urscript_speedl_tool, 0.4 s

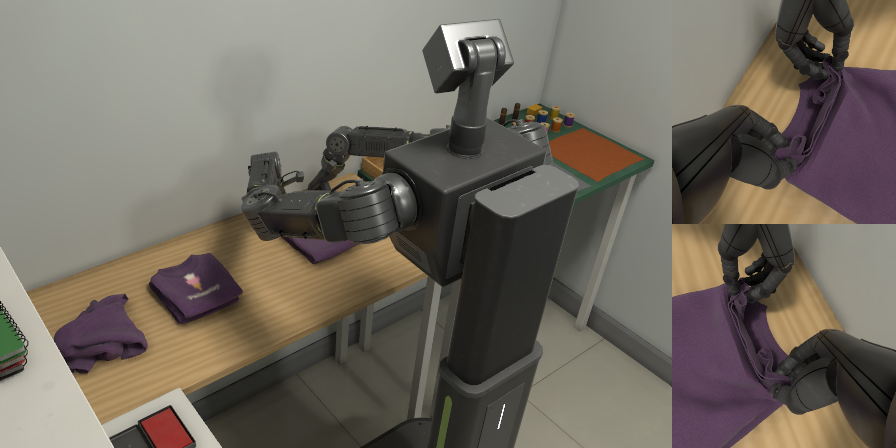R 8 1137 1624, 29 90 -33, -86 39 32, 1, tips 13 35 102, 18 49 104, 3 49 104, -11 45 102, -24 47 92. L -93 1137 1551, 24 90 -37, 5 -39 -92, 0, tips 13 -38 102, 18 -49 105, 3 -50 105, -10 -46 102, -24 -47 92. Base. Camera 1181, 2 59 81, 100 -3 0

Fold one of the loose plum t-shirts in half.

speedl(in_tool([-0.010, 0.013, 0.011, 0.00, 0.05, 0.02]), a=5) # right
rq_move(255) # right
set_thumb([0.000, 0.000, 0.000]) # right
set_index([0.000, 0.000, 0.000]) # right
set_middle([0.000, 0.000, 0.000]) # right
set_ring([0.000, 0.000, 0.000]) # right
set_little([0.000, 0.000, 0.000]) # right
speedl(in_tool([-0.005, -0.015, 0.011, -0.01, 0.07, 0.00]), a=5) # left
rq_move(255) # left
set_thumb([0.000, 0.000, 0.000]) # left
set_index([0.000, 0.000, 0.000]) # left
set_middle([0.000, 0.000, 0.000]) # left
set_ring([0.000, 0.000, 0.000]) # left
set_little([0.000, 0.000, 0.000]) # left
set_base([0.000, 0.000, 0.000])
